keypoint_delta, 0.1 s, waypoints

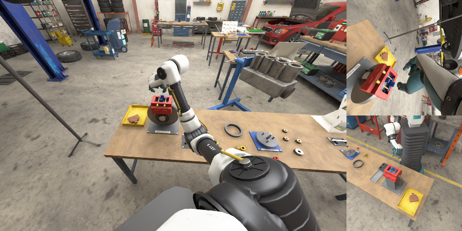R -81 362 557, 3 87 50, -100 0 6, 25, tips 15 19 124, 15 75 126, 6 43 74, -10 40 66, -22 39 60. Base. Head -35 44. Camera 748, 0 71 71, 100 0 0

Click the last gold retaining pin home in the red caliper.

done
